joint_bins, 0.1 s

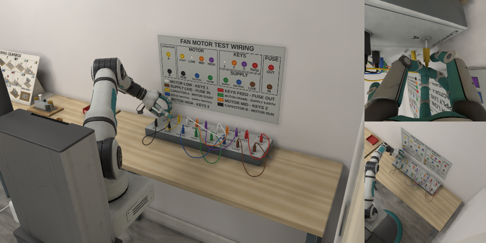R joints -33 60 63 -59 71 91, 750 206 100, 45 -67 -59, 66 -20 73, 0, tips 0 -5 133, 29 -10 147, 6 4 134, -5 5 134, -111 -36 129. Torso joints 604. Base. Camera -489 -626 814, 75 47 -46, 50 -86 -5

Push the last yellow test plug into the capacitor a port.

128 128 128 128 128 128 11 128 128 128 128 128 128 128 128 128 128 128 128 128 128 128 128 128 128 128
